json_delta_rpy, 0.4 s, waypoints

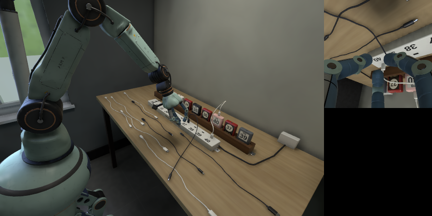R 497 -156 135, 28 -39 -88, 92 36 13, 20, tips 0 -18 146, 16 9 147, -16 9 147. Base. Camera 29 -621 556, 53 70 -48, 81 -59 3

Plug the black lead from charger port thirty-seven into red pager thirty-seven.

{"arm": {"position": {"x": -48.4, "y": -51.0, "z": -7.7}, "rotation": {"roll": -7.3, "pitch": 24.4, "yaw": 0.0}, "thumb": {"thumb_x": 0.0, "thumb_y": 0.2, "thumb_z": 0.5}, "index": {"index_x": -0.7, "index_y": -0.3, "index_z": -0.2}, "middle": {"middle_x": 0.3, "middle_y": 0.3, "middle_z": 0.0}}}
